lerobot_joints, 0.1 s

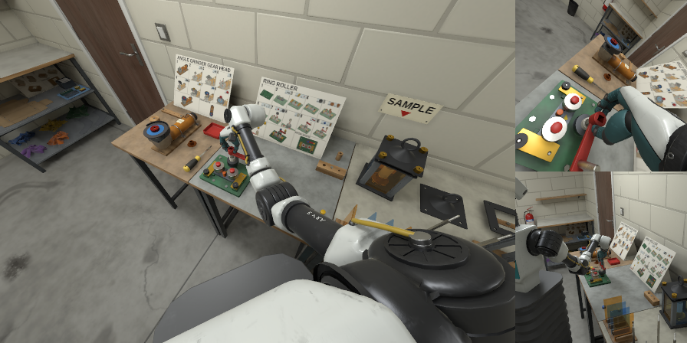R joints 42 -3 69 20 -81 -35, 630 -136 133, 0 1 -100, 78 63 0, 22, tips 15 28 124, 24 64 125, 6 65 125, -10 42 56, -22 42 51. Torso joints 456. Base. Head -22 52. Camera 63 -31 701, 57 -23 -79, -38 -93 0
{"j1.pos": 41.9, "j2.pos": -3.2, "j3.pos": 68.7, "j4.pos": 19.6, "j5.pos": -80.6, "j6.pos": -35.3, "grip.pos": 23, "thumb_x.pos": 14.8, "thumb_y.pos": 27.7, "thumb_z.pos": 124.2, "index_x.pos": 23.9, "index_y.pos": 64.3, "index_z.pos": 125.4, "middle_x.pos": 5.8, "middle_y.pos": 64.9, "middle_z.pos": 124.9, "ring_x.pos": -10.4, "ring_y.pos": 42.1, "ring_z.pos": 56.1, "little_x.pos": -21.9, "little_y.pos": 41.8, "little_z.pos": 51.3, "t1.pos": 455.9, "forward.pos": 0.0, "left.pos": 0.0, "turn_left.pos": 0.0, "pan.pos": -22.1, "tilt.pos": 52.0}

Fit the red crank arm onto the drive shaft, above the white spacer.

{"j1.pos": 41.6, "j2.pos": -3.2, "j3.pos": 68.3, "j4.pos": 19.6, "j5.pos": -79.9, "j6.pos": -35.6, "grip.pos": 8, "thumb_x.pos": 17.7, "thumb_y.pos": 53.1, "thumb_z.pos": 115.5, "index_x.pos": 21.8, "index_y.pos": 51.3, "index_z.pos": 121.3, "middle_x.pos": 5.6, "middle_y.pos": 53.7, "middle_z.pos": 120.7, "ring_x.pos": -10.6, "ring_y.pos": 42.4, "ring_z.pos": 55.7, "little_x.pos": -21.2, "little_y.pos": 40.9, "little_z.pos": 52.0, "t1.pos": 455.9, "forward.pos": -0.1, "left.pos": -0.3, "turn_left.pos": 0.0, "pan.pos": -22.0, "tilt.pos": 52.0}
